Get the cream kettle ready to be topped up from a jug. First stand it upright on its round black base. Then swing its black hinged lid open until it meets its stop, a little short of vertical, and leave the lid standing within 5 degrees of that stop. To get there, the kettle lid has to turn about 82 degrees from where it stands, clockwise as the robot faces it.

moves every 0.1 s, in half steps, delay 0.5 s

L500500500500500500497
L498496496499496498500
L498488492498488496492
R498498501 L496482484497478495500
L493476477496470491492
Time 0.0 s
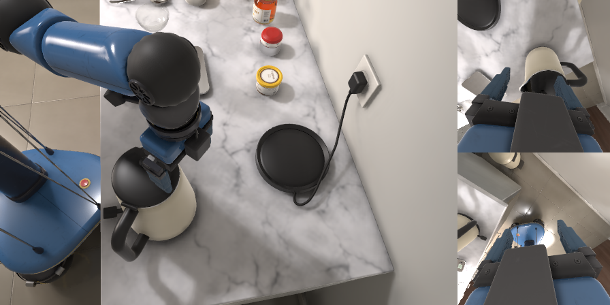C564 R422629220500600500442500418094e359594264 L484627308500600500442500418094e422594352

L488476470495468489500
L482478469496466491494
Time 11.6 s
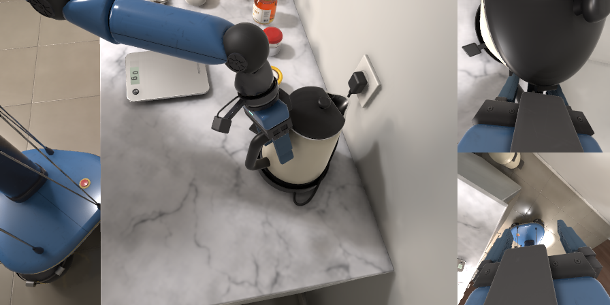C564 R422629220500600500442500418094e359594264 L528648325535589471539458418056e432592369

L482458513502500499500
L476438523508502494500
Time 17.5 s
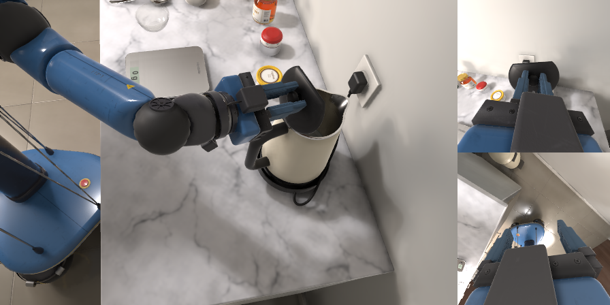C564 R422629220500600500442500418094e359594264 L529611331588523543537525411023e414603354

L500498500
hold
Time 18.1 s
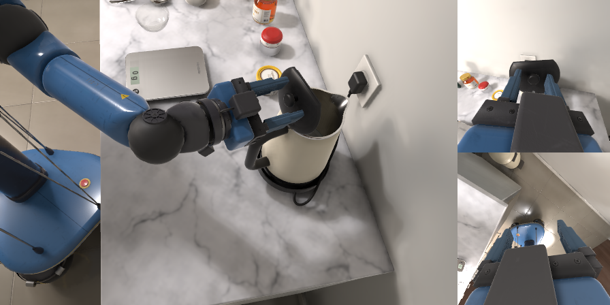C564 R422629220500600500442500418094e359594264 L528612331588521544538526411050e414604354

L447482475500500500540
L440478469499500498535
L438476468
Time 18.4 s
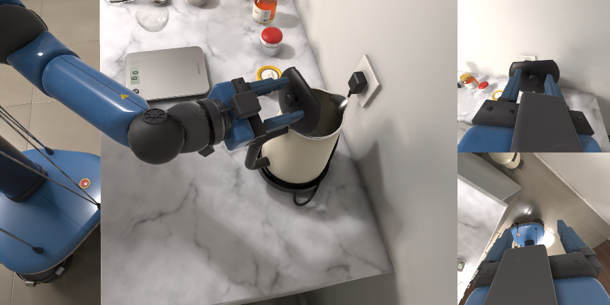C564 R422629220500600500442500418094e359594264 L528612331588521544538526411050e414603354

L441478471
L451482477
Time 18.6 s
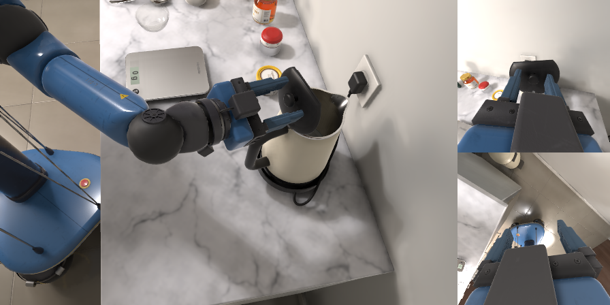C564 R422629220500600500442500418094e359594264 L526611330587521544538526411051e411605354

L465488484
L482494491
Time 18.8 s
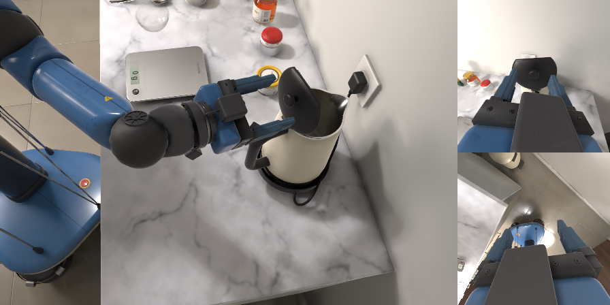C564 R422629220500600500442500418094e359594264 L520609326588521543538526411080e407608353

hold
hold
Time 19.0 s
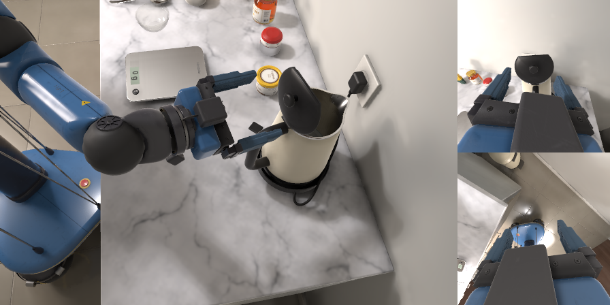C564 R422629220500600500442500418094e359594264 L513606323588521543538525411093e404609352

hold
hold
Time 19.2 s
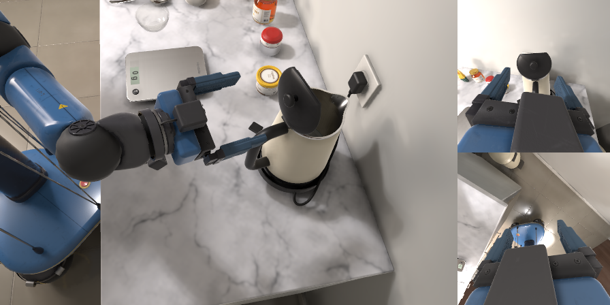C564 R422629220500600500442500418094e359594264 L508604321588521543538525411093e402610351

L500498500
hold
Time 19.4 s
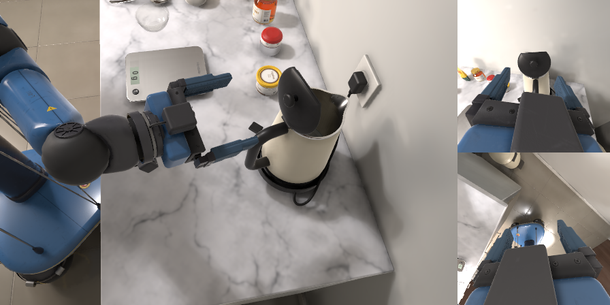C564 R422629220500600500442500418094e359594264 L506604320588521543538525411093e401610351

hold
hold
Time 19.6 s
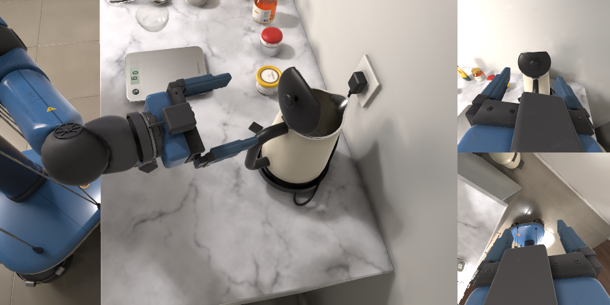C564 R422629220500600500442500418094e359594264 L506604320588521543538525411093e402610351

L500498500
hold
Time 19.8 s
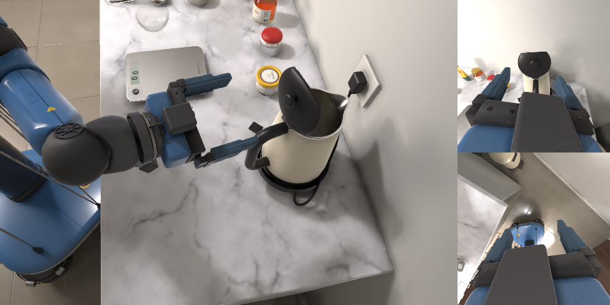C564 R422629220500600500442500418094e359594264 L506604320588521543538525411093e402610351

hold
hold
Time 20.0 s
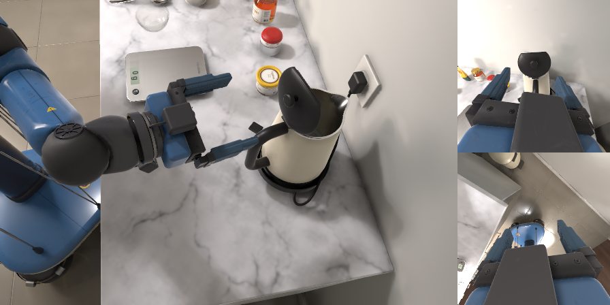C564 R422629220500600500442500418094e359594264 L506604320588521543538525411093e402610351

hold
hold
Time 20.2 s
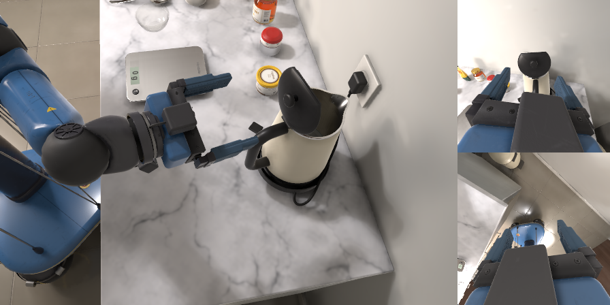C564 R422629220500600500442500418094e359594264 L506604320588521543538525411093e402610351

done
